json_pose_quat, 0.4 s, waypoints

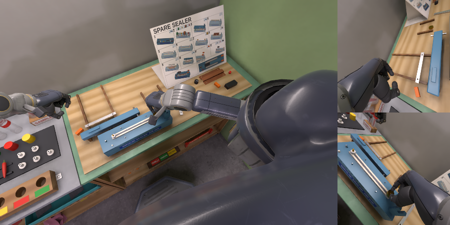R 406 -149 107, 2 2 -100, 95 31 3, 0, tips 11 36 124, 16 58 125, 7 43 74, -10 40 67, -21 39 60. L 582 171 136, 0 0 -100, -71 71 0, 8, tips 17 -30 106, 18 -63 107, 7 -43 74, -10 -40 66, -21 -39 59. Base. Head -30 60. Camera 88 -31 684, 43 -25 -86, -50 -87 0
{"right": {"position": [0.406, -0.149, 0.107], "rotation": [0.005, 0.589, 0.808, 0.013], "gripper": 0.000, "thumb": [0.011, 0.036, 0.124], "index": [0.016, 0.058, 0.125], "middle": [0.007, 0.043, 0.074], "ring": [-0.010, 0.040, 0.067], "little": [-0.021, 0.039, 0.060]}, "left": {"position": [0.582, 0.171, 0.136], "rotation": [0.000, 0.382, -0.924, 0.000], "gripper": 0.008, "thumb": [0.017, -0.030, 0.106], "index": [0.018, -0.063, 0.107], "middle": [0.007, -0.043, 0.074], "ring": [-0.010, -0.040, 0.066], "little": [-0.021, -0.039, 0.059]}, "base": [0.000, 0.000, 0.000], "head": [-0.524, 1.046]}

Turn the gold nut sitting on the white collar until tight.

{"right": {"position": [0.404, -0.151, 0.090], "rotation": [0.001, 0.773, 0.634, 0.001], "gripper": 0.002, "thumb": [0.018, 0.034, 0.124], "index": [0.015, 0.058, 0.125], "middle": [0.007, 0.043, 0.073], "ring": [-0.010, 0.040, 0.066]}, "left": {"position": [0.583, 0.171, 0.136], "thumb": [0.017, -0.030, 0.105]}}
